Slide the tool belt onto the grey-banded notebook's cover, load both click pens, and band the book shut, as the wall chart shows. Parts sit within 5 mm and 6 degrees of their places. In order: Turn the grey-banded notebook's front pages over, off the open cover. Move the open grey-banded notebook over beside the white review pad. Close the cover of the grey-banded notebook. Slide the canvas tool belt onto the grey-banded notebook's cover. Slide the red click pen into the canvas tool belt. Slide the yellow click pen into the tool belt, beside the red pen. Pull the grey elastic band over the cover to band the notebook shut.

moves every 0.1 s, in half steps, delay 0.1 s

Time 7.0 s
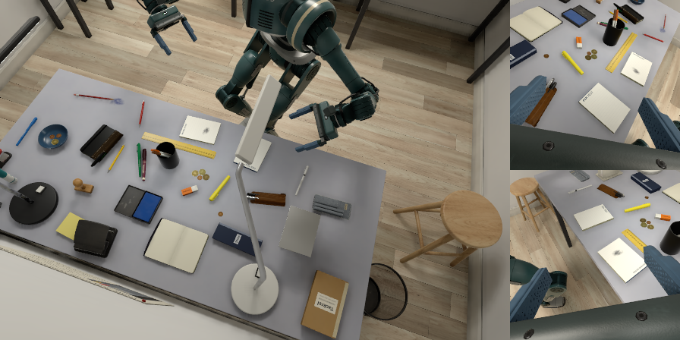C565 R443708466556555438433486427110e417723561 L538708379418556492488497599110e611728433

hold
L503510512
L509528530
L517536546
L523532558
L529522569
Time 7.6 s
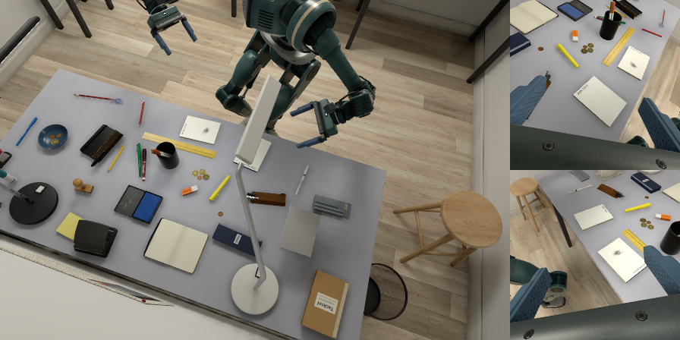C565 R443708466556555438433486427110e417723561 L540714387418556491488497599110e611733440

L535514580
L539510586
L539510586e508514593
L527508564e517496577
L512502529e513492536
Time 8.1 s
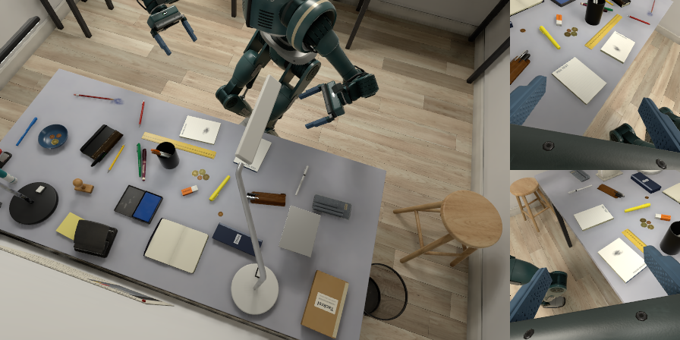C565 R443708466556555438433486427110e417722561 L550718409418556491487497599110e612741462

Le505498504
hold
R500500500500500500460 L500500500500500500460
R500500500500500500460 L477516499500500500460
R500500500500500500460 L439542496500500500460
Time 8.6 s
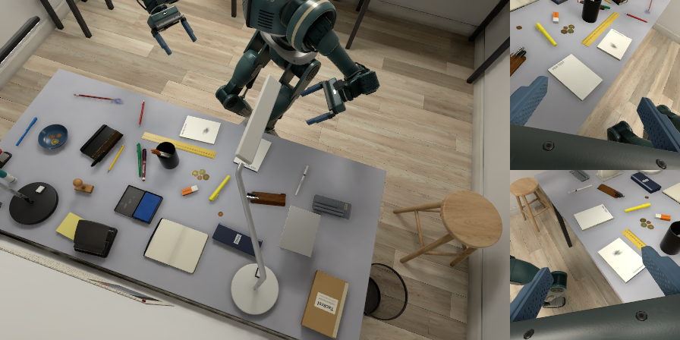C565 R443708466556555438433486427101e417723561 L550718411418556491487497599102e613740467

R500500500500500500460 L415558494499500502460
R500500500500500500460 L409560494499500502460
R500500500500500500460 L409560494500500500460
R500500500500500500460 L411560495500500500460
R500500500500500500460 L410560496500500500460
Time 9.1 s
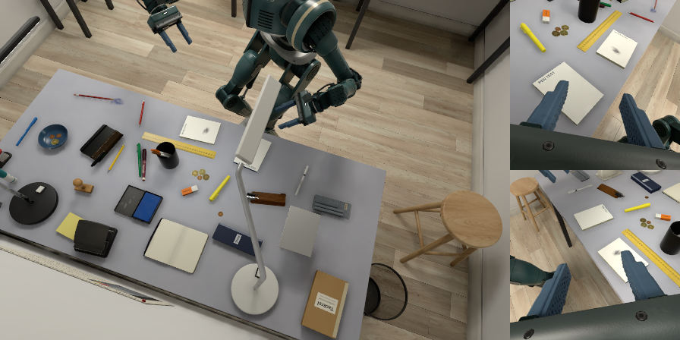C565 R443708466556555438433486427056e417723561 L527734409418556492488497599057e607746466

R500500500500500500460 L410560496500500500460
R500500500500500500460 L434544496500500500460
R500500500500500500466 L471520496500500500465
hold
hold
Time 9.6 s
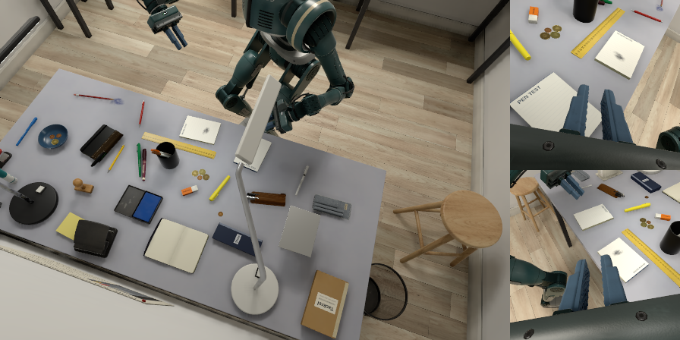C565 R443708466556555438433486427011e417723561 L511745408417556492488497599012e600751462

hold
hold
L499500502
L492496503499500502500e503498499
L482488506499502508500e502498496
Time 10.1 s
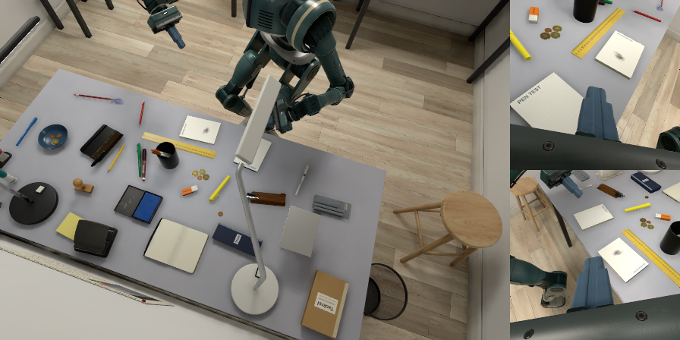C565 R443708466556555438433486427000e417723561 L511745408417556492488497599000e600751462

L472480510498506514500e499500493
L462470512500506520500e493504491
L454460515501508524500e490504487
L447450521500510530500e488504486
L443442526500510535500e488506486
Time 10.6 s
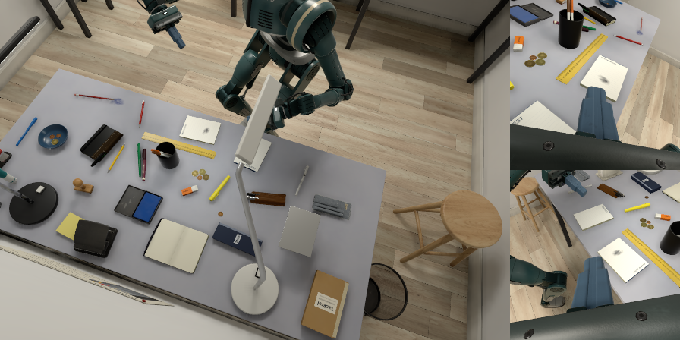C565 R443708466556555438433486427000e417722561 L501737411408540497495496600000e599751459

L442434528503508538500e486506483
L442426529508508543500e485506480
L445420531509508545500e483504480
L450416531512506549500e482504477
L455412529518504549500e480504476
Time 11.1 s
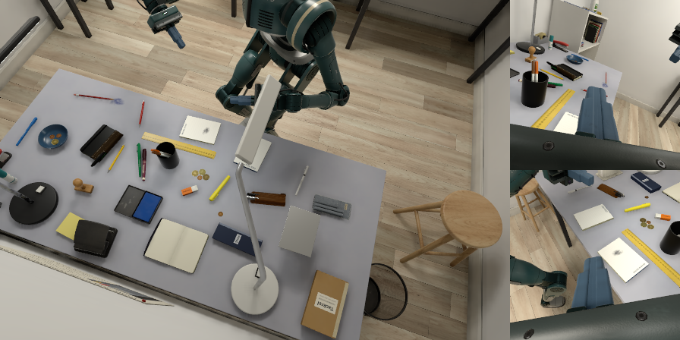C565 R443708466556555438433486427000e417722561 L485718419400502505505491599000e595752454

L464414524522504546500e479504473
L470420515527502544500e477502473
L473430506533498540500e477502473
L477444499536494533500e476502475
L478458491540492528500e474500474
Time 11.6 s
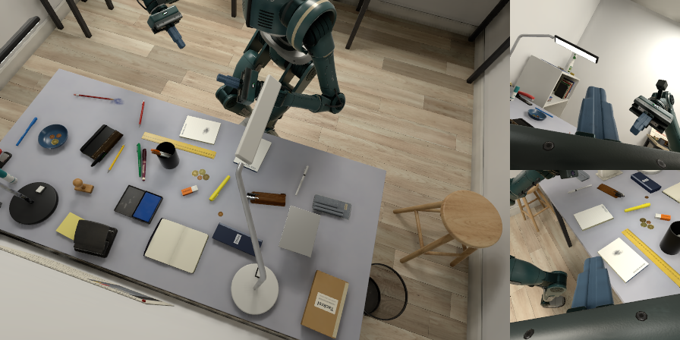C565 R443708466556555438433486427000e417722561 L475696423408460500513470594000e589753446

L478472480541488522500
L475488467539482515500e471500472
L474504459536476507500e465502474
L474520454532472496500e463500473
L473534451529470484500e464496472
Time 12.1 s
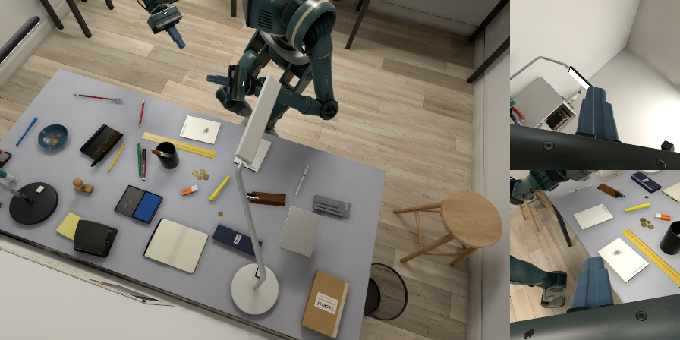C565 R443708466556555438433486427000e417723561 L469692415418452469505439579000e581753438

L471548457526470474500
L471564466523472466500
L473574477520476459500
L475580487516480452500
L481586498514486447500
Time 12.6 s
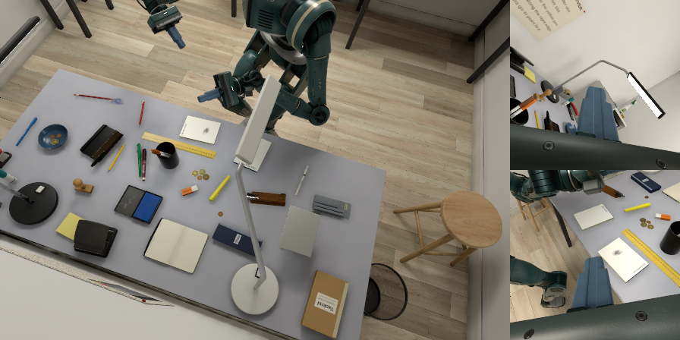C565 R443708466556555438433486427000e417722561 L461709406421487440466429561000e571751430

L489586506510490446500
L496584514507494442500e469488476
L506582518505498441500e470484474
L511576520505500443500e475486478
L517566520501502446500e475486483
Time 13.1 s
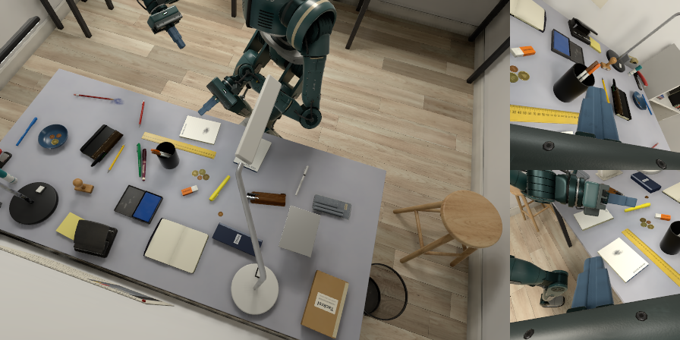C565 R443708466556555438433486427000e417723561 L460732409431532435429453552000e562748424

L521556522500504450500e477488483
L523550518500506454500e480490485
L523542517500506459500e483490488
L524532515500506465500e487490490
L521524511499506471500e489492491
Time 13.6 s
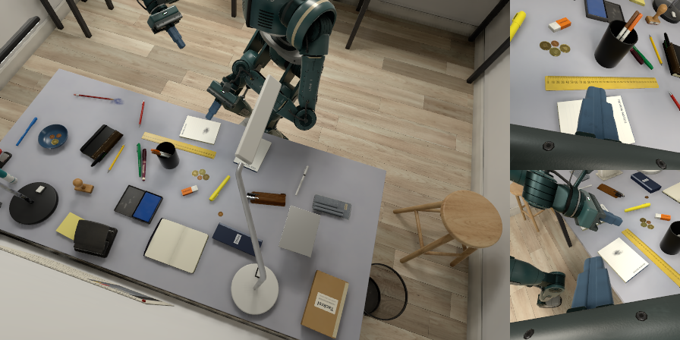C565 R443708466556555438433486427000e417722561 L466746414448559438418487556000e556745420

L517520507499504478500e490496493
L511514505500502485500e493496497
L507506503499502491500
hold
hold
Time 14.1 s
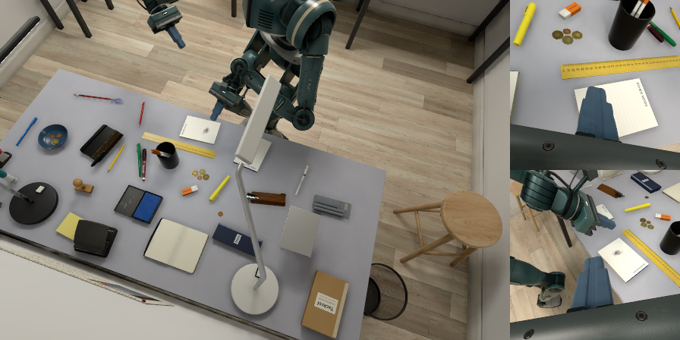C565 R443708466556555438433486427000e417722561 L470750416456567440419500559000e554743418

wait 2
R498500499499500502500
R498502499497498503500
R498502499495496507500
R497504497493494512500
R495506496491492516500
R495508496490490518500
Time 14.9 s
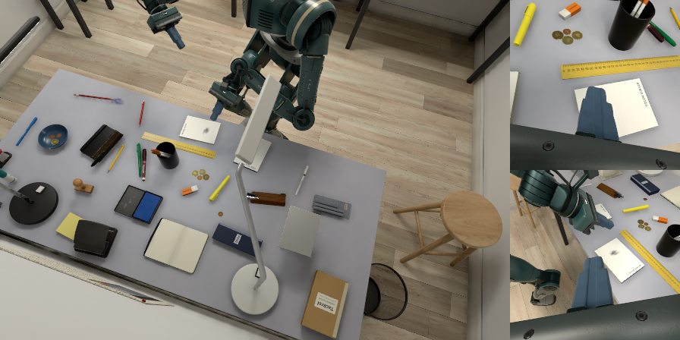C565 R442708465555555437436480426000e417723561 L470750416456567440419500559000e554743418

R493508495489488521500
R492510494485486524500
R492512494484484528500e497494503
R492512494485482530500
R490510493483480534500
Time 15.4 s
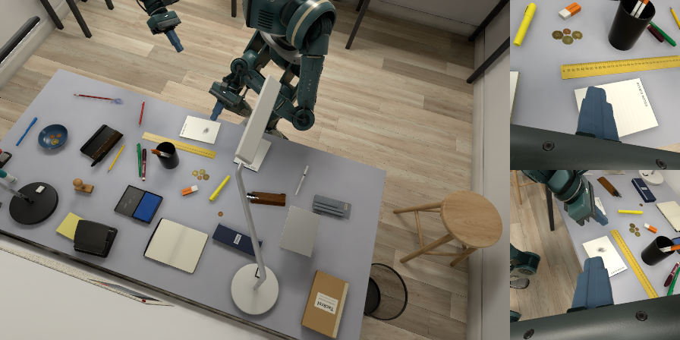C565 R441711464550559437452458423000e417722561 L470750416456567440419500559000e554743418

R488514493482478538500
R488516493481476540500
R486514492480474541500
R483514493481472544500
R483516493481468549500
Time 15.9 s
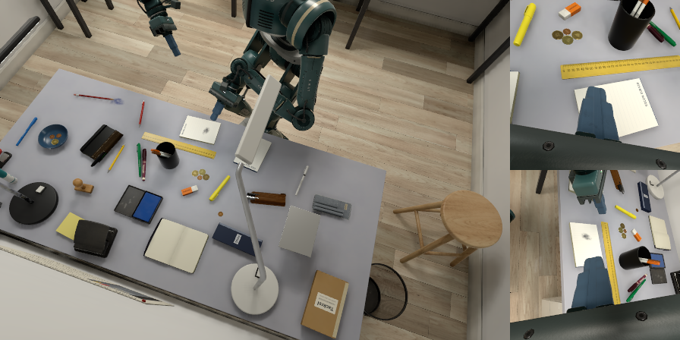C565 R437714462542564436489433426000e416722560 L470750416456567440419500559000e554743418

R483516493481466550500
R482516492482464553500
R480514491483462554500
R480516491483460556500
R479516493484458558500
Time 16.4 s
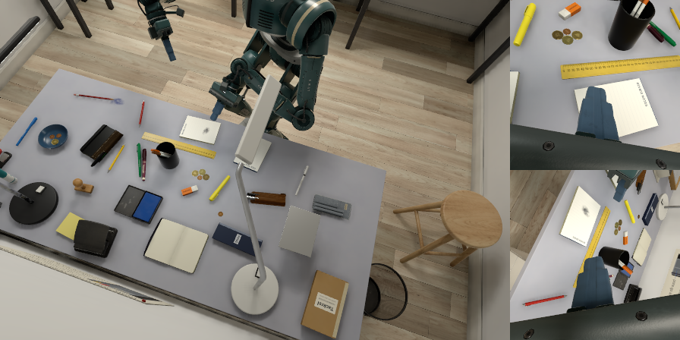C565 R432719460530570436546430445000e416720559 L470750416456567440419500559000e554743418

R478514495486456559500
R477512492487456560500
R477514492489454561500
R476514494491452561500e499496497
R476512494493452562500e499498497
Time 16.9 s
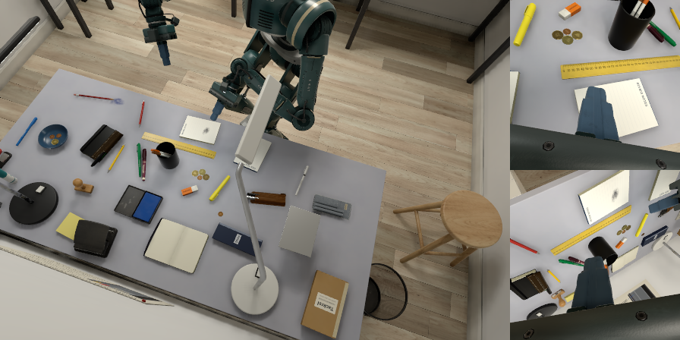C565 R426723457516575435592466483000e415718560 L470750416456567440419500559000e554743418

R476510494495450563500e499496497
R476508494497450562500e497494497
R476510496499450563500e497494497
R476508496502450562500e498496499
R477506497504450561500e499494497
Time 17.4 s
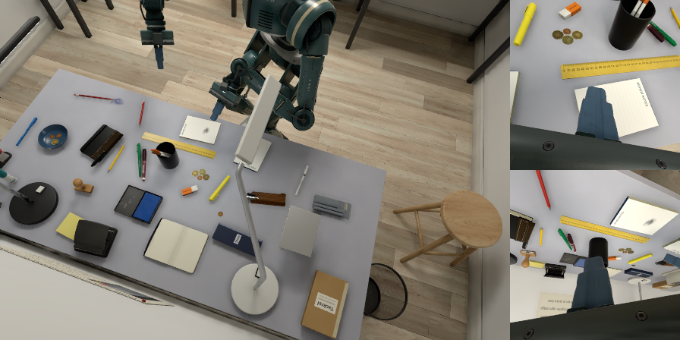C565 R419725456500577436593524529000e414717559 L470750416456567440419500559000e554743418

R477506497507450560500e498494495
R477506497507450560500e497496501
R477504497508452558500e498496499
R477502497511454557500e498494499
R480502496511456555500e498496499
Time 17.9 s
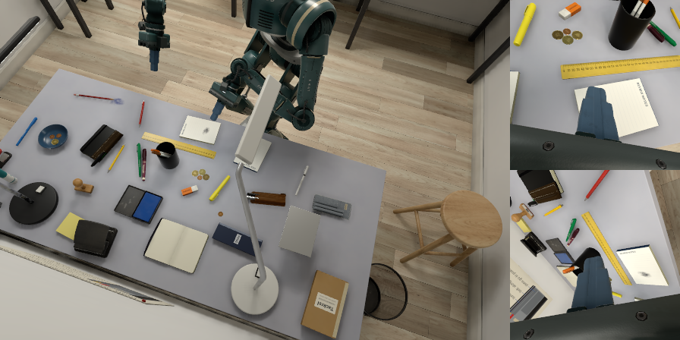C565 R413727455485576437543562566000e414716559 L470750416456567440419500559000e554743418

R479500498512456553500e498496499
R481500498516458550500e498496499
R481500498516460548500e498496499
R482500497515462546500e498496499
R483500499514464543500e498496499
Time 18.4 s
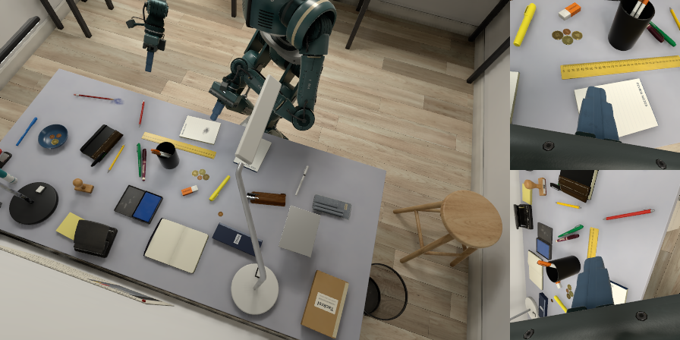C565 R408727454473574438481559579000e413714558 L470750416456567440419500559000e554743418

R485498500515468541500e498496499
R487498499516470539500e499496497
R487498499516472535500e499496497
R487498499513474530500e500498500
R489498500512478527500e500498500
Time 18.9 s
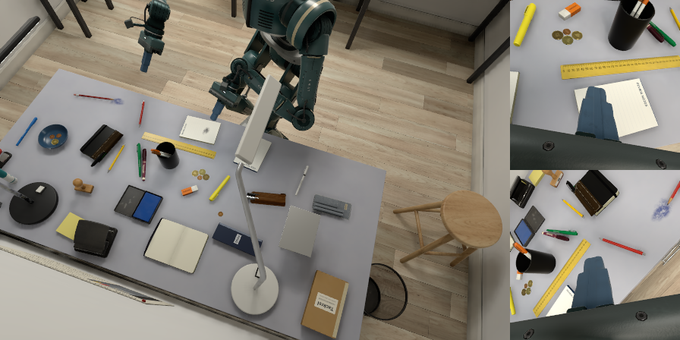C565 R404727453463570439440532573000e413713558 L470750416456567440419500559000e554743418

R491498501512480527500e500498500
R494498499510482522500e499496497
R494498499509486519500
R494498499508488517500e500502500
R496498500506490511500
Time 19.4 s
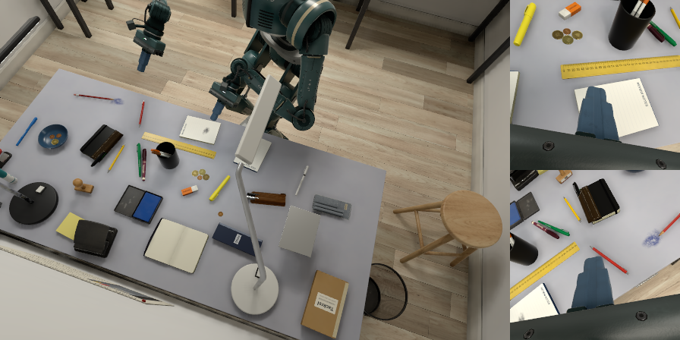C565 R401726453458568440423508563000e412712558 L470750416456567440419500559000e554743418

R498500499503494508500
R498498499502496505500
hold
hold
hold
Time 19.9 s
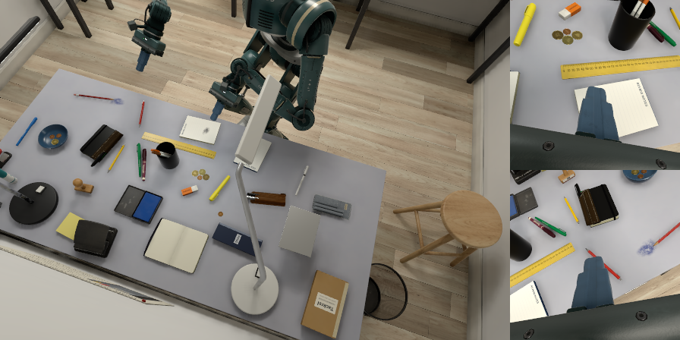C565 R401725453457567440419500558000e412712558 L470750416456567440419500559000e554743418

B504499505
B513495516
L498502499 B524491529
B535488542
B545485554
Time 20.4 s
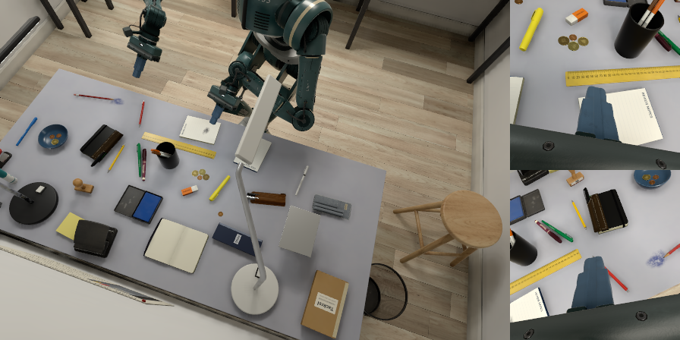C565 R398725443461567437415500553000e405712550 L469750410460566437415500553000e554743417

B552483562
B557482568
B560482572
B560481573
B557482569
